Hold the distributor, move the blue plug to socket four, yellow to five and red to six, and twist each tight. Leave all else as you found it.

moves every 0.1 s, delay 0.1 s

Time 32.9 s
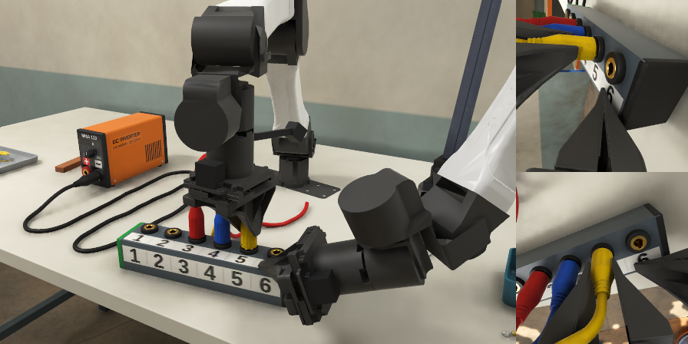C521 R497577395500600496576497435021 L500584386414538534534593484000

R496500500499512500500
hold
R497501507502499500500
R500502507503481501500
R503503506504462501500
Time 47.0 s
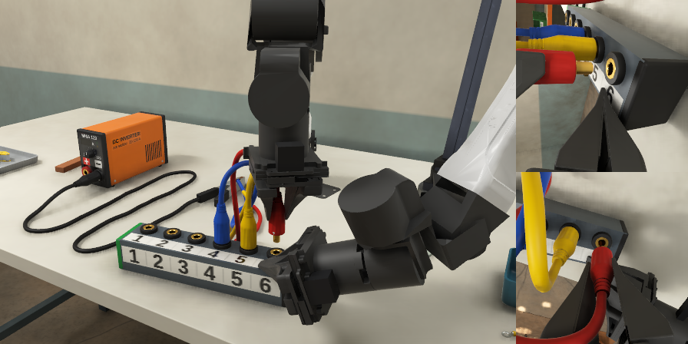C521 R506570392503600495600498504021 L500584386414538534534593484000

R502503498498498503500
R501505499
R501504498
R501502497
R501501497
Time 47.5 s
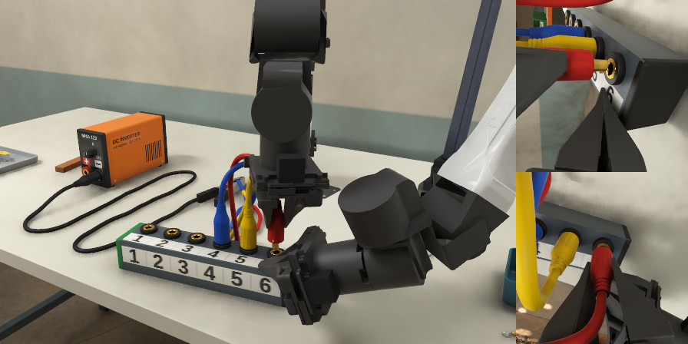C521 R507573392501600496600499505021 L500584386414538534534593484000

R501505497
R501510497498499501500
R501515497500499501500
R502519497
hold
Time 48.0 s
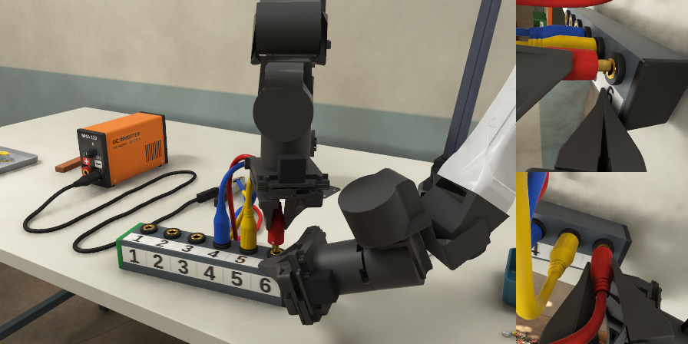C521 R507574392500600494600500505021 L500584386414538534534593484000

R501519497
hold
hold
R502512491501500498500
R502507486500501496500
R503509483498501496500
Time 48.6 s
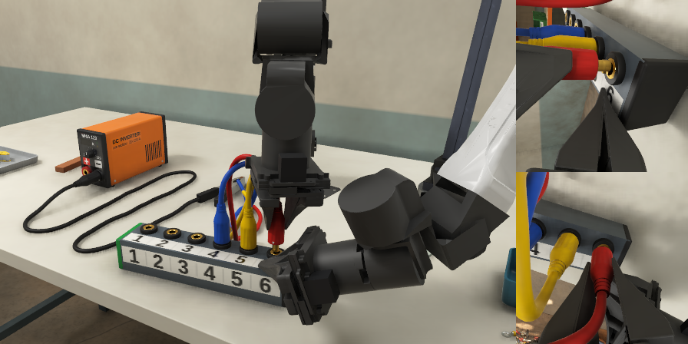C521 R507574393500600493600501505021 L500584386414538534534593484000

R503511485
R502509490
R500509496497501499500
R500511497498500499500
R500509498
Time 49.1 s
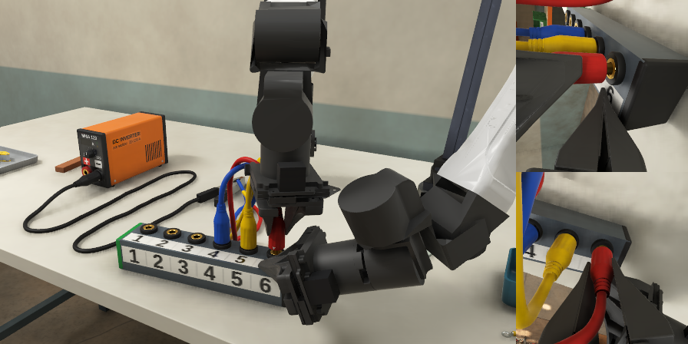C521 R506576392501600496600499504021 L500584386414538534534593484000

R501507498
hold
hold
R500506498501514498500
R500505498502528498500
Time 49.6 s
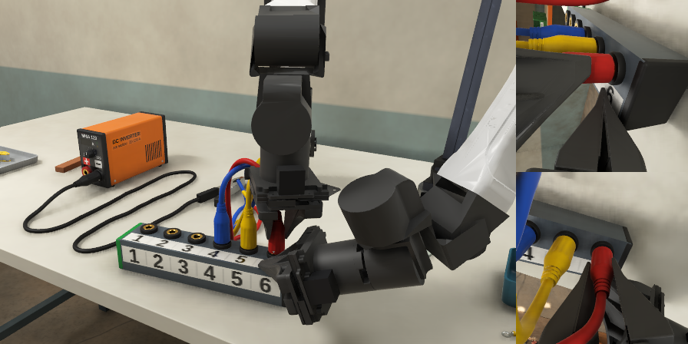C521 R506577392502600494600499504021 L500584386414537534534593484000

R500502499501536497500
R500499500500537497500
R500499500499537497500
R499499499499538497500
R499499499499538497500
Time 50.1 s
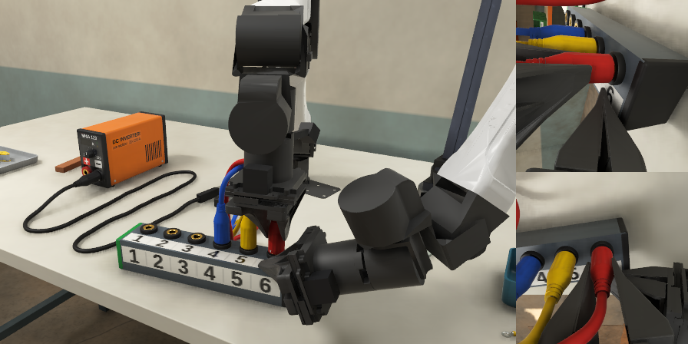C521 R506577391501600494589496455021 L500584386414538534534593484000

R499499500500536497511
R499499500499525497500
hold
hold
R502501509503498499500
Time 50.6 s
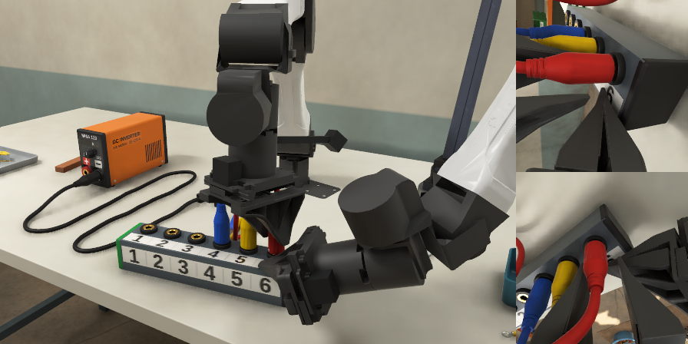C521 R506576389500600490561492421031 L500584386414538534534593484000

R504501508504481500500
R506502508504461501500
R505503508505449502500
R502503508503446503500
R500501507501446503500
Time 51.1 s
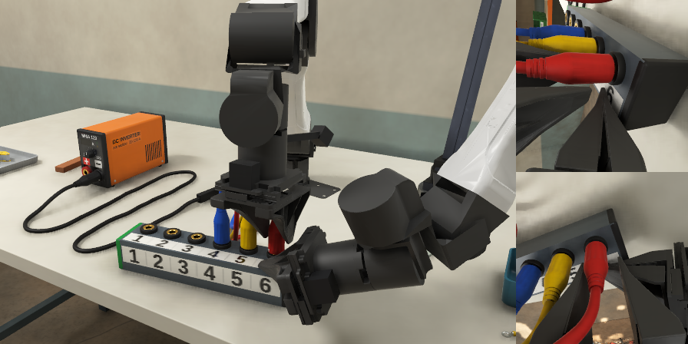C521 R507576390501600491587495450031 L500584386414538534534593484000

R499499507500446504500
R499499507500447504500
R500499507500447504500
R499498504499446504500
R498498502498446504500
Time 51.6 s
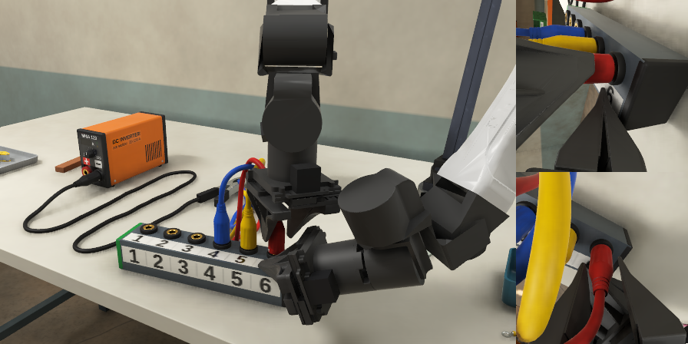C521 R507577392502600493594500533031 L500584386414538534534593484000

R498498500498447504500
R499498500498450504500
R499497499498466503500
hold
hold
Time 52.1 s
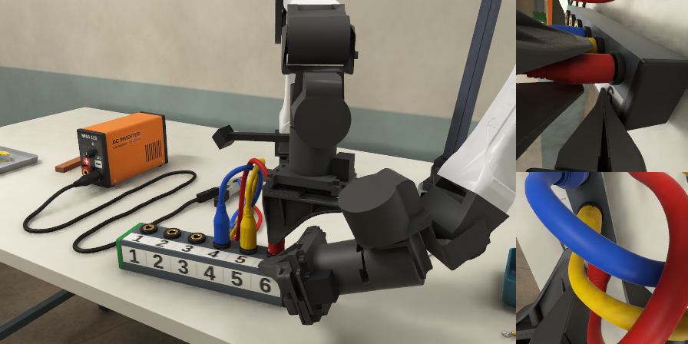C521 R507577393502600494544505590032 L500584386414538534534593484000

hold
R494498500
R490499502498499502468
R491499501
hold
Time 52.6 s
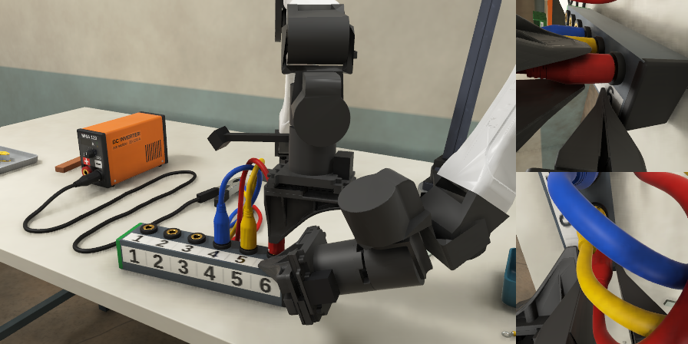C521 R506577392502600493540506591021 L500584386414537534534593484000

R493498502500501501500
R493499502500504501500
R496503502502516500500
R498507502504531499500
R498507501505540498500
R498507501504542498500
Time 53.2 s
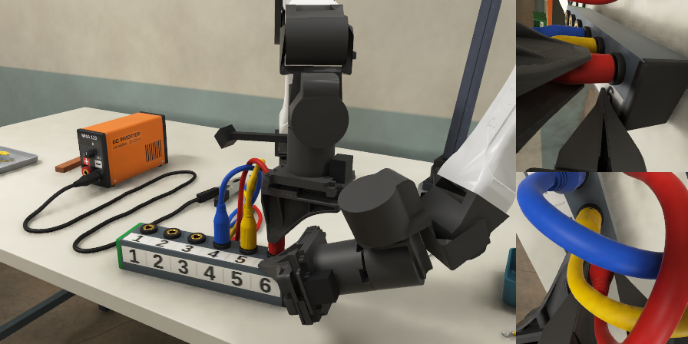C521 R506577392502600493559504580021 L500584386414538534534593484000

R498507500504542498500
R498507500503542499500
R498506500503542499500
R499506500502541498500
R498506499502541498500
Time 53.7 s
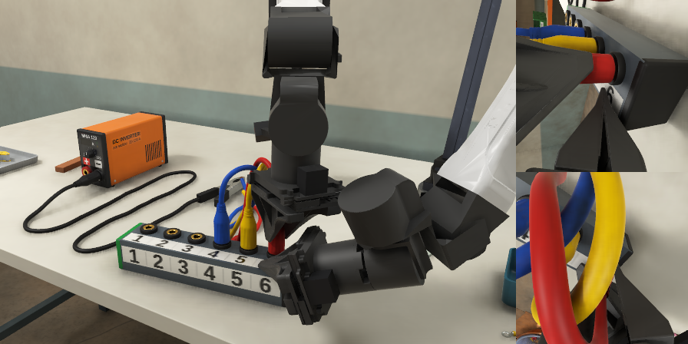C521 R506577392501600495594501534021 L500584386414538534534593484000

R498506500502541498500
R498504502502543498500
R499503503502545498500
R498501502501546498500
R498500501500544498500
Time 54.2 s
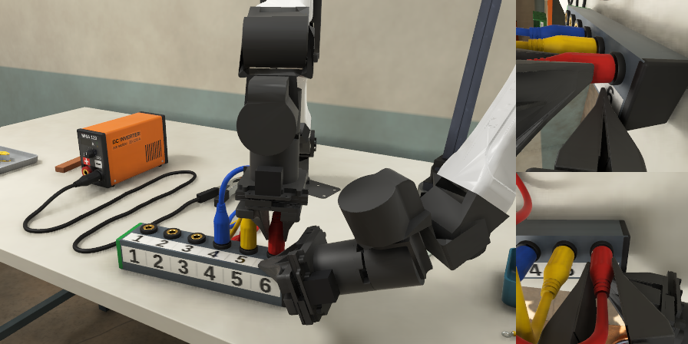C521 R506577391501600494595497469021 L500584386414538534534593484000

R498500501500533498500
R499501503
hold
hold
R499501504502509499512 L527562505502498477500
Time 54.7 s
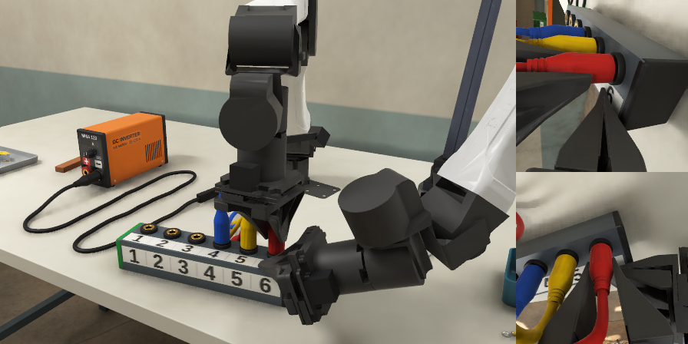C521 R506577391500600492583495445021 L500584386414538534534593484000

R499500503502508499500 L515538503502499486500
R496493497501504500500 L513512500501499493500
R493483491501498500500 L514486497501500498500
R490467487497497500500 L523469494500500499500
R490452487492497501500 L530454490499500500540
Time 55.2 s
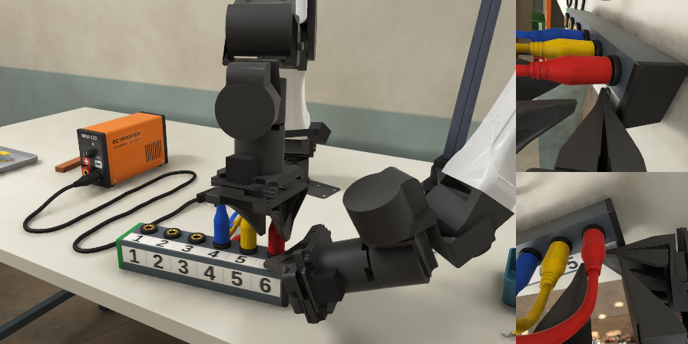C521 R505573387500599489583494444033 L502582386414537535534593485000

R493439497487496503500 L536447487498500502540
R496436511486492504540 L538451487498500503540
R496446528489486505540 L535465491499500502540
R493456541492481507538 L529479495500501500533
R490473554499478508500 L518491499
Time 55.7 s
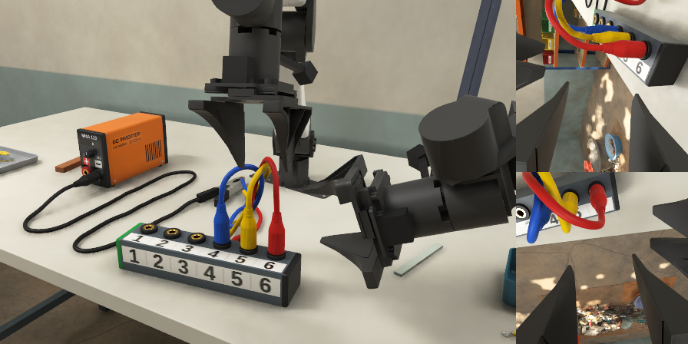C521 R501549389497596472590490457069 L516562380413536533532593484073

R489486561504477508500
R489496564508478508500
R490500563508479507500 L505498500500500500500
R492501554507484505500
R494501541504490503500
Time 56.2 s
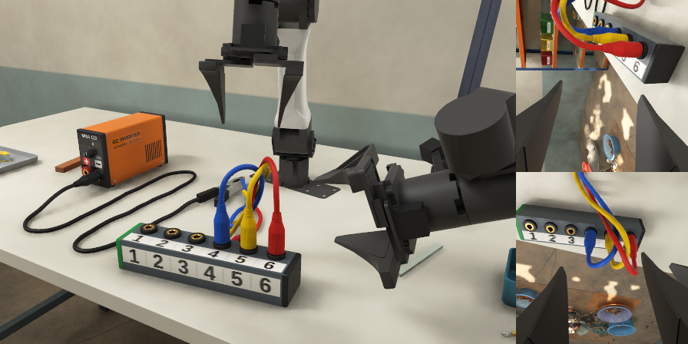C521 R498544414495597477599502488075 L519562380414537534534593484075

R497500524
R498500513501498501500
hold
hold
R498499503
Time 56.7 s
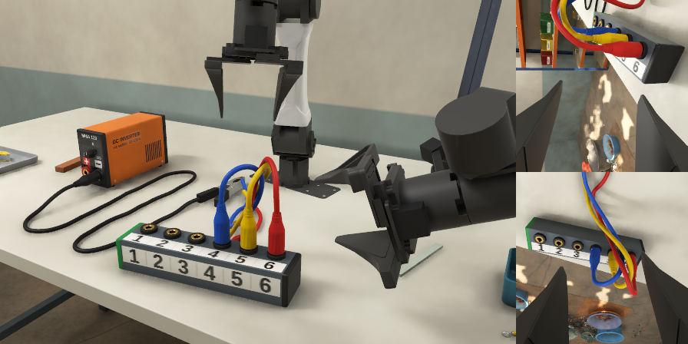C521 R497545424495598480600504497075 L519562380414537534534593484075

hold
hold
hold
hold
hold
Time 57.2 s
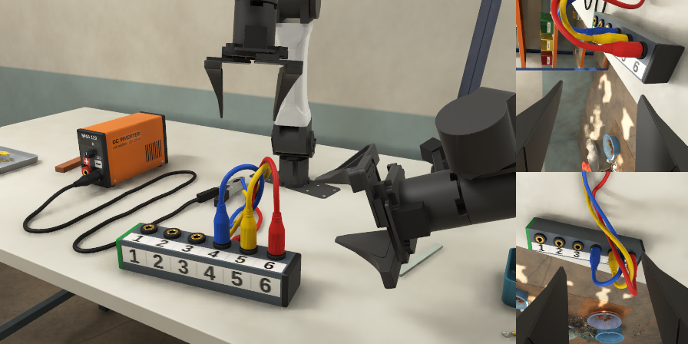C521 R497545424495598480600504497075 L519562380414537534534593484075

hold
hold
hold
hold
hold
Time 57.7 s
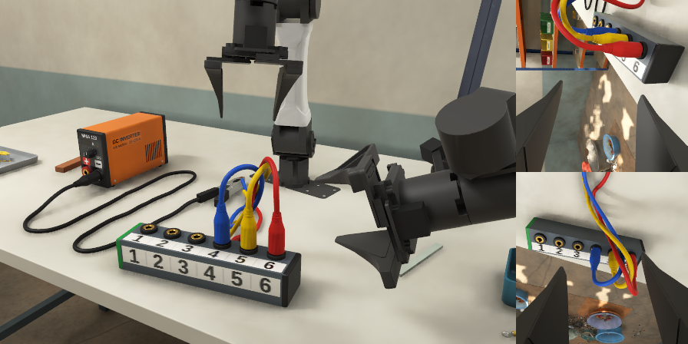C521 R497545424495598480600504497075 L519562380414537534534593484075

done
